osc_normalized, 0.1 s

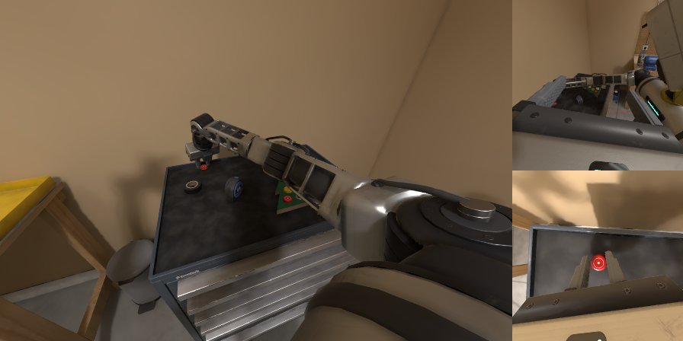R 690 -295 31, 44 -5 -90, -11 -99 0, 29. L 352 99 470, -9 -98 -18, -96 13 -25, 110. Base. Head -42 34. Camera 106 -59 402, 61 -55 -56, -67 -74 0

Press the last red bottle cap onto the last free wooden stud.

[-0.092, -0.052, 0.057, 0.000, -0.001, -0.043, 1.00, 0.000, 0.000, 0.000, 0.000, 0.000, 0.000, -1.00, 0.000, 0.000, 0.000, 0.000, 0.000]
